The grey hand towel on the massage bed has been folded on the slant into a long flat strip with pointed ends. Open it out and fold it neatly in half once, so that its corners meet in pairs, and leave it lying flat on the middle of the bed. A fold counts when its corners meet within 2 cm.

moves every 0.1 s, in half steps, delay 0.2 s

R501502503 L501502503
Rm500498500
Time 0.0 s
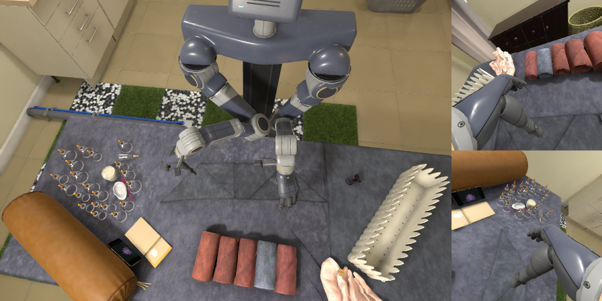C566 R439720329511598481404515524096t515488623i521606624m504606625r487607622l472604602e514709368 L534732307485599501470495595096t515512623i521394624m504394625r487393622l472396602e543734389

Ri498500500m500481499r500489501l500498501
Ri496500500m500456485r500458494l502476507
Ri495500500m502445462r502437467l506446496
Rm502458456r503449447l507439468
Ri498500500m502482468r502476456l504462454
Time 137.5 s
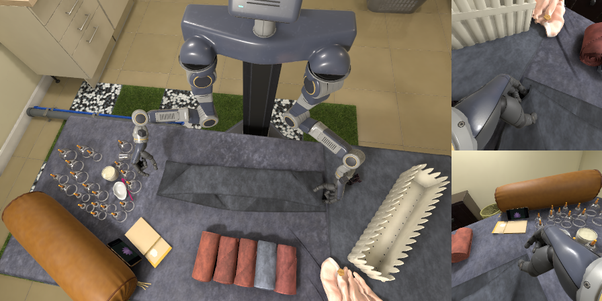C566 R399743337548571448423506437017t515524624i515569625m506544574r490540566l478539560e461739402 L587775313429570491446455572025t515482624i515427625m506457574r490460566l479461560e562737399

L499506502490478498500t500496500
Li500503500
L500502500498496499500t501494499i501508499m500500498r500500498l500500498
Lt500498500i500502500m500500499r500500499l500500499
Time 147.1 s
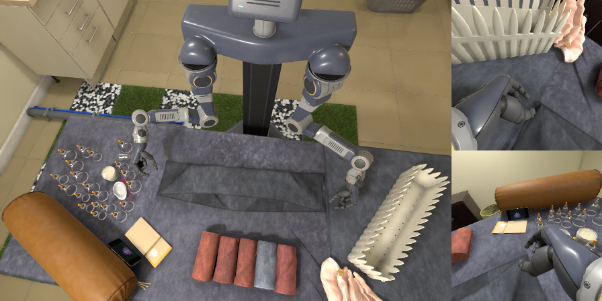C566 R399743337548571448423506437017t515524624i515569625m506544574r490540566l478539560e461739402 L602771303433570474434460564014t515473625i515433626m507456575r490460566l479461559e566739390

L506424525484506497500
L506428534477508498500
L506444534477508498500
L505460527479508497500
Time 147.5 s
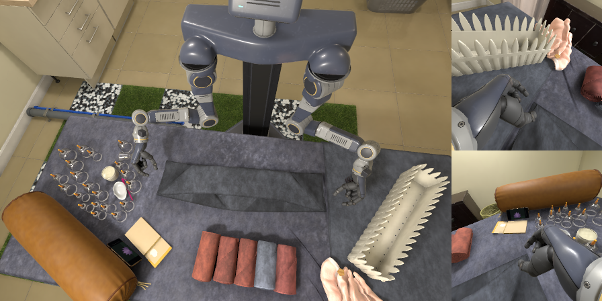C566 R399743337548571449423506437017t515524624i515569625m506544574r490540566l478539560e461739402 L603755307433568470435467569024t515480625i515426626m507456575r490460566l479461559e566739389

L504474520483506499500
L501484516487504499500
L502494510492502498500
hold
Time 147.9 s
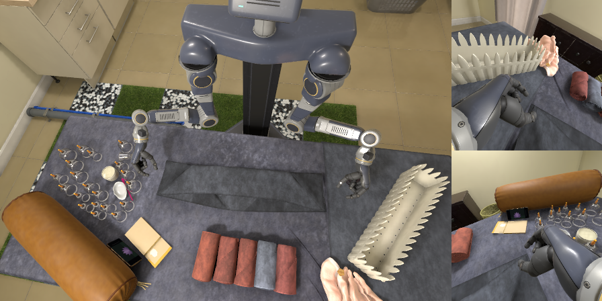C566 R399743337548571448423506437017t515524624i515569625m506544574r490540566l478539560e461739402 L604746312433565464438479576024t515481625i515426626m507456575r490460566l479461559e563738392

hold
hold
L499500502
hold
hold
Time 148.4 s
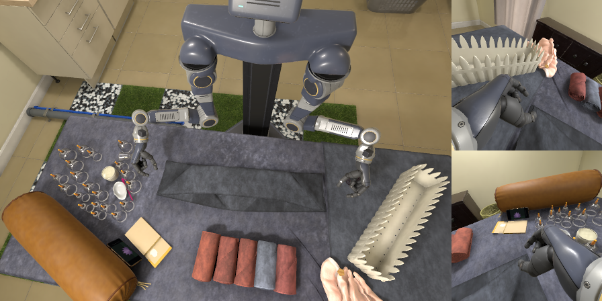C566 R399743337548571449423506437017t515524624i515569625m506544574r490540566l478539560e461739402 L604746313433564463439481576024t515481625i515426626m507456575r490460566l479461559e563738392

hold
hold
hold
hold
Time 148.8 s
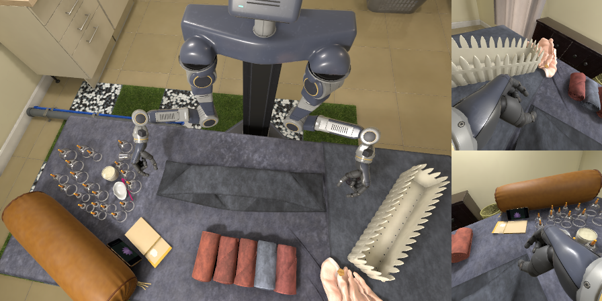C566 R399743337548571448423506437017t515524624i515569625m506544574r490540566l478539560e461739402 L604746313433564463439481577024t515481625i515426626m507456575r490460566l479461559e563738392

hold
hold
hold
hold
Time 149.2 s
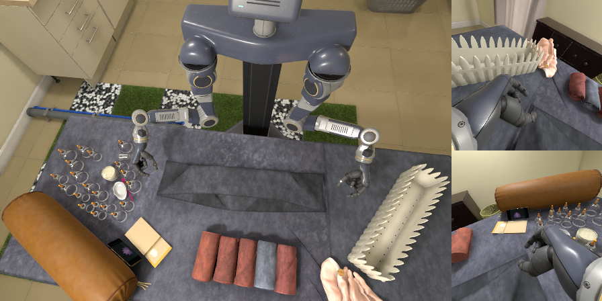C566 R399743337548571448423506437017t515524624i515569625m506544574r490540566l478539560e461739402 L604746313433564463439481577024t515481625i515426626m507456575r490460566l479461559e563738392

done
